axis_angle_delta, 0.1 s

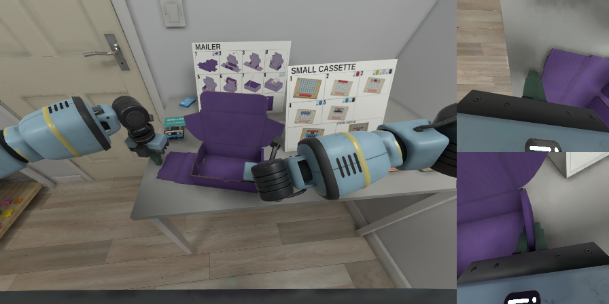R 518 -110 28, 66 -10 -75, -14 -99 1, 9. L 563 253 12, 1 -1 -100, -12 -99 1, 0. Base. Camera 215 0 450, 67 0 -74, 0 -100 0

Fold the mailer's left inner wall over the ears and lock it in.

right position: 0.0 -0.3 -0.9; rotation: -0.61 -0.74 0.29 1.6; gripper: 0.8
left position: 0.4 -0.3 -0.4; rotation: 0.00 -0.01 -1.00 0.7
base: 0.0 0.0 0.0
